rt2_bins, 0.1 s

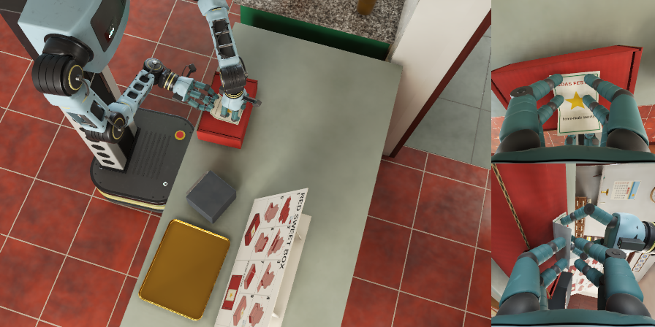R 366 -5 109, 96 -19 -21, 21 0 98, 10, tips 19 -17 131, 19 9 129, -19 9 129, -19 -16 131. L 441 -5 85, 1 0 -100, -19 -98 -1, 29, tips 19 23 131, 19 -22 131, -19 -23 131, -19 23 132. Base. Camera 657 -760 1685, -8 34 -94, 97 23 0

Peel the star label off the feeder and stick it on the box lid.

0 128 128 128 128 128 128 255 128 128 128 128 128 128 128 128 128 128 128 128 128 128 128 128 128 128 186 127 128 128 128 128 128 128 128 128 128 128 127 128 128 128
